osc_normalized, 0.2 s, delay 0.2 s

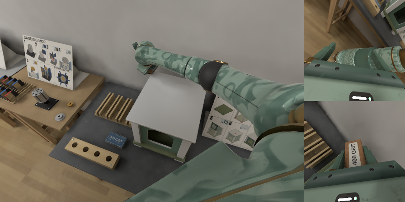R 646 -348 1107, 48 -34 -81, 22 -84 49, 51. L 110 351 887, 54 -58 -62, -41 -82 40, 110. Base. Head -30 51. Camera 81 -38 1618, 55 -31 -78, -50 -87 0

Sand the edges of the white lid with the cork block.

[-0.019, -0.016, -0.016, 0.000, 0.000, -0.006, 0.25, 0.000, 0.000, 0.000, 0.000, 0.000, 0.000, -1.00, 0.000, 0.000, 0.000, 0.000, 0.000]
